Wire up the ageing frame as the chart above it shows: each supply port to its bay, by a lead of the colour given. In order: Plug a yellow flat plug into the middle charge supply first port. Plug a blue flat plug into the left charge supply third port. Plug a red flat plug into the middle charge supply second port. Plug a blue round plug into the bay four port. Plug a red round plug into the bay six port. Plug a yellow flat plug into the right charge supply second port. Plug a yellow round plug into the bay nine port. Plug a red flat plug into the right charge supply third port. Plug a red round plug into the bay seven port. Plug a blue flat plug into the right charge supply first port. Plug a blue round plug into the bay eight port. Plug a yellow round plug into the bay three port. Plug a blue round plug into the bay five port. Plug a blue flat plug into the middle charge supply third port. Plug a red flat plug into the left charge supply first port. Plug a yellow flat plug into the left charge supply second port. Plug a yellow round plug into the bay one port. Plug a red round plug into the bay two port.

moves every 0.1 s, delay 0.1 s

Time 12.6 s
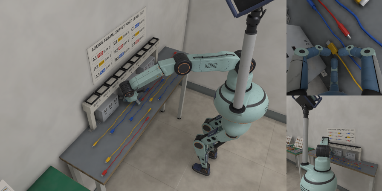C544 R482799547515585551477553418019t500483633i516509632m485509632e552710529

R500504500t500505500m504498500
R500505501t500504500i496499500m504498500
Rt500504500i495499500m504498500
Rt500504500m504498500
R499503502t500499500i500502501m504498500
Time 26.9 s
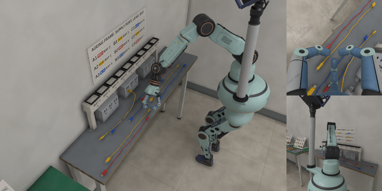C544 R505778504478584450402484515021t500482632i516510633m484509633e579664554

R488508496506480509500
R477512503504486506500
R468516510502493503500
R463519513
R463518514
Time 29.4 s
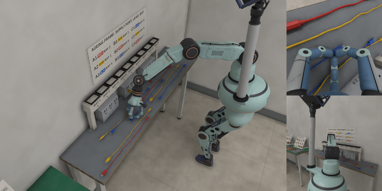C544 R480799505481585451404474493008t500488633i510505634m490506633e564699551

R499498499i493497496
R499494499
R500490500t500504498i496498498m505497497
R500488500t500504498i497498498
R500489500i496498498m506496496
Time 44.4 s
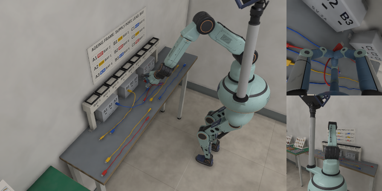C544 R502784569455579542535472590000t500491633i505503631m492506633e579663557

R470509472500482502500
R474506487500488502500
R482502499
R489501504499498501500
Rt500512492i488493490m515490487
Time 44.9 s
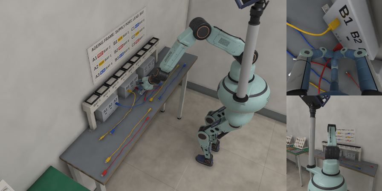C544 R490787561446578532517472595000t500491633i505503631m492506633e576669556

R499500502t500511492m514491488
Ri489493490
Rm514490488
R499500501
R497499503500502503500
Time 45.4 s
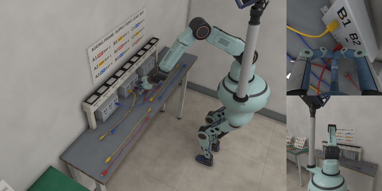C544 R489787562446578532517473595000t500491633i505503631m492506633e575669556

R494498504501504505500
R494498504
R494499503500501501500
R494500503
R494500504
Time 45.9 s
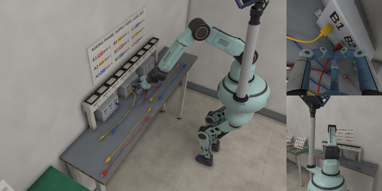C544 R486786564444575534522473594000t500491633i505503631m492506633e575670556

R493500505t500512491i488493489m515490486
R491500506t500513490i486492488m517489485
R491500505t500515489i484491486m519488483
Rt500516488i484491485m520488482
R499500501
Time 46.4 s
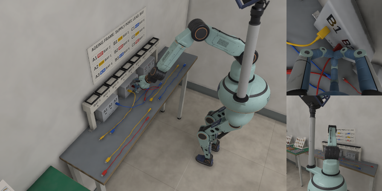C544 R485786565444575534522473594000t500491633i505503631m492505633e574671557

R502500499
R503500499
R502500499t500514489i485491486m518488483
Rt500512491i487492489m516490486
Rt500514490i485491487m517489484
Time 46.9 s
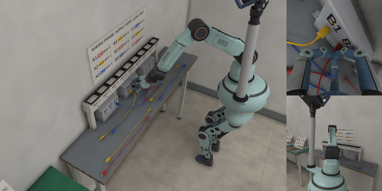C544 R485786565444575535522473594000t500491633i505503632m493506634e574671557

Rt500514489i485491486m518488483
Rt500509492i490494491m512491488
R500500500t500498497i502501497m501498495
Rt500490500i510505500m492503498
Rt500489501i512507501m491504499
Rt500491501i509506503m491504501
Rt500497500m496502501
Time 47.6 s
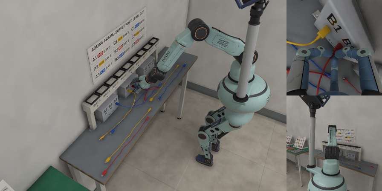C544 R485786565444575535522473594017t500482633i514508631m486508632e574671557

Rt500500499i501501501
hold
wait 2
R501499499
R503497498
R505494497
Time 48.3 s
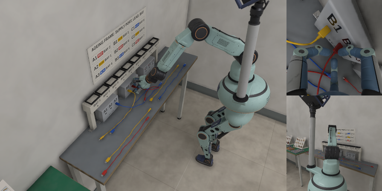C544 R486786564444575535522473594021t500481633i516509633m484509632e575670556

R507491497500501500500
R512487497500504499500
R516482497500509499500
R519481501499518498500
R521484507499525497500
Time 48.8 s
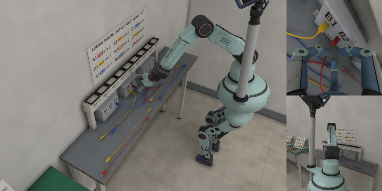C544 R493778564450576542535473590021t500481633i516509633m484509632e579664554

R521487509499528497500
R522489510498530497500
R522493511497532496500
R521497512497532496500
R521502512497531497500
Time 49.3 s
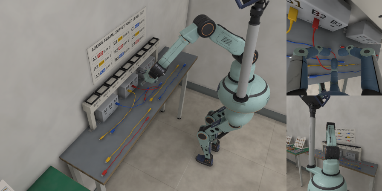C544 R506773569483580557576473559021t500481633i516509633m484509632e579664553

R521506512497530498500
R522511512497531498500
R521514512497530499500
R520518513497529499500
R519520513497527499500
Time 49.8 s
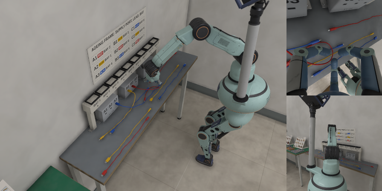C544 R519779576517583552596474510021t500481633i516509633m484509632e574671557

R517522513497520500500
R514522513498513500500
R509517510499506500500
R504511506
R502506503
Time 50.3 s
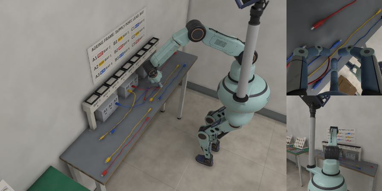C544 R525789581528585545596474490021t500481633i516509633m484509632e571676562

hold
hold
hold
R505508506500501500500
R509516511500502500500
R508518510
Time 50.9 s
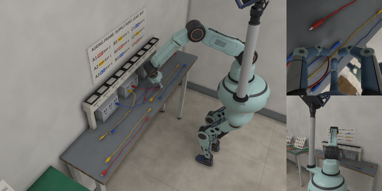C544 R527792583528585545596474489021t500481633i516509633m484509632e571677563

R504516505
R502512502
R500508501t500505500i496497500m504498500
R500505500
R500504500t500505500i496497500
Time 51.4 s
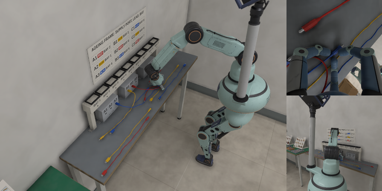C544 R529798585529585544596474488020t500482633i515509633m485510632e569680564

R500505501t500504500i495497500m503497501
Rt500504500i499500500m503496501
Rt500504500
R500504501t500499500m503496500
R500501501m504496500
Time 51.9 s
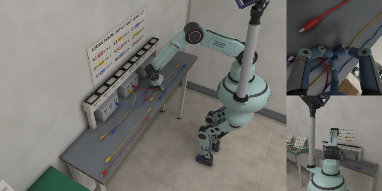C544 R529799585529585544596474489010t500489633i512508633m490508633e569680564

R500497502i500499500m504496500
R500493501m504496500
R501490500m504496500
R501489500t500503498i497498498m503497497
R500489500t500508495i490495493m508494491
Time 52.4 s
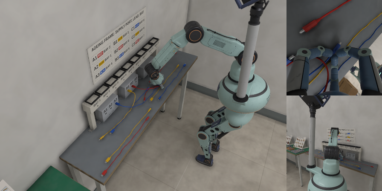C544 R529795585529585544596474488007t500486633i512507633m494504634e570677564

R499492500t500512492i485492489m514491486
Rt500513491i486492488m515489484
Rt500514491i486493489m516488484
hold
Rt500509494i491498494m510488489
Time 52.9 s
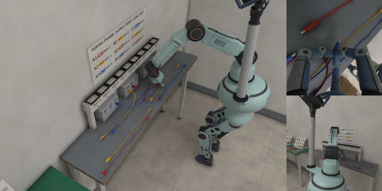C544 R529793585529585544596474488001t500490631i507501629m498508632e571676564

Rt500510494i490497494
hold
hold
Rm510487489
hold
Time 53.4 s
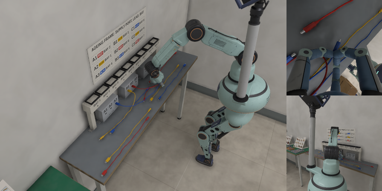C544 R529793585529585544596474488001t500490632i507501630m499508632e571676564

hold
R500497500t500510493i489497493
R500493500
R497487496501497500500t500510493i489497492m511487488
R492480490501493501500t500510494i486496490m513487487
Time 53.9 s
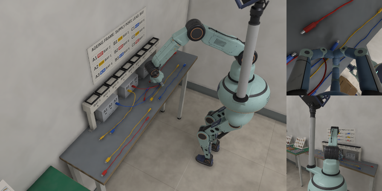C544 R529791585528585545596474489000t500492631i508500630m499506632e572674564

R483476480502487503500t500511492i484495488m514487484
R474475471504480505500t500512491i483495487m515486483
R469476465504475506500t500512491m515486483
R466476462503472507500
R466476463502473507500t500511492i483495487m514487484
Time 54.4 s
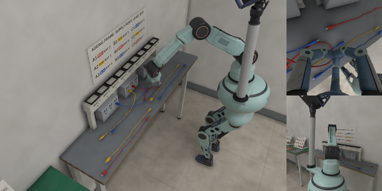C544 R515778571504583555596481522000t500493631i508500630m500505631e577667553

R467476463501473507500t500507495i488497492m509489489
R466475463500472508500t500503498i493500496m504492494
R466475463498472508500t500499501i499503501m498495499
R466477465497473507500t500499500i500503500m497495499
R466477467497474507500t500499500
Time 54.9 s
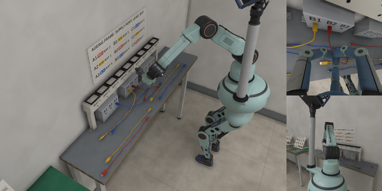C544 R495764551465582546574493567000t500491632i509500631m498505632e583661547

R468482477497479506500m500497498
R471487489497485504500t500501499i499501500
R479494499498493502500t500499501i502503502m497500501
R486498504499497501500t500503501i499501502m498499501
R493500503
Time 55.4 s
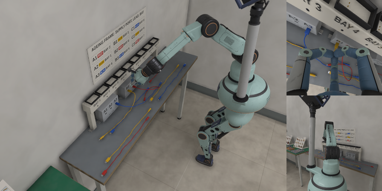C544 R480757542449580531553500585001t500490632i510503631m496503632e582661548

Rt500504500i497499501
Rt500504499i496499500
Rt500503499i496498500
R500500501t500501498i498499498m500498498
R504502504500503499500t500499498i500500498m499499498
R509506507501507499500t500494499i505503499m494502499
